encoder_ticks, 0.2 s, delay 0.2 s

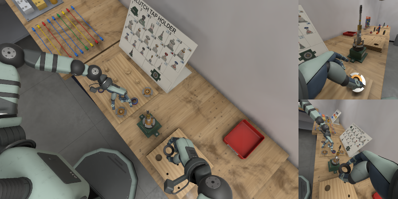R joints 170 66 38 107 54 -50 -55, 402 -252 270, -25 37 -90, 83 56 0, 17, tips 12 19 104, 12 59 105, 5 38 53, -8 37 47. L joints 117 40 40 105 -4 -28 -35, 451 44 66, -48 -53 -70, -73 68 -1, 48, tips 13 2 105, 12 -81 105, 6 -36 62, -8 -34 55. Torso joints 638. Base. Camera 325 -253 847, 28 26 -93, 63 -77 -3
3980,2794,2484,3268,2667,1478,1420,17,12,19,104,12,59,105,5,38,53,-8,37,47,3378,2499,2504,3245,2007,1731,1646,48,13,2,105,12,-81,105,6,-36,62,-8,-34,55,638,0,0,2048

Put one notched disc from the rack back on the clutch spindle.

3980,2793,2484,3268,2667,1478,1420,2,14,40,98,16,39,99,5,38,53,-8,37,47,3363,2519,2478,3261,1995,1742,1610,48,13,2,105,12,-81,105,6,-36,61,-8,-34,54,638,0,0,2048
